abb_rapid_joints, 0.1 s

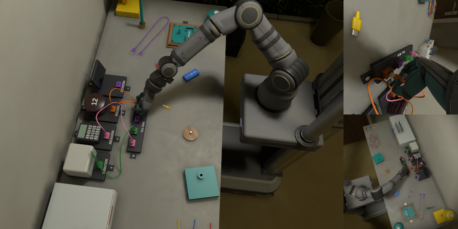R joints 36 51 53 98 -15 13 -109, 599 111 51, 69 -10 -72, -9 97 -21, 5, tips 16 27 90, 16 50 91, 5 38 52. Torso joints 542. Base. Camera 437 622 1047, 2 -44 -90, -99 -12 4
MoveAbsJ [36.5,51.4,52.9,97.9,-14.8,13.5,-108.9], vmax, fine, tool0;
g_MoveTo 5.0;
Set_thumb [15.9,26.7,90.5];
Set_index [15.6,50.2,91.5];
Set_middle [5.0,38.4,52.0];
Set_torso [541.5];
Set_base [0.0,0.0,0.0];

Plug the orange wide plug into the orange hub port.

MoveAbsJ [38.8,51.9,54.4,101.7,-16.1,7.4,-110.9], vmax, fine, tool0;
g_MoveTo 0.0;
Set_thumb [16.1,35.0,86.6];
Set_index [17.0,41.3,86.5];
Set_middle [5.0,37.7,52.5];
Set_base [0.0,0.1,0.0];
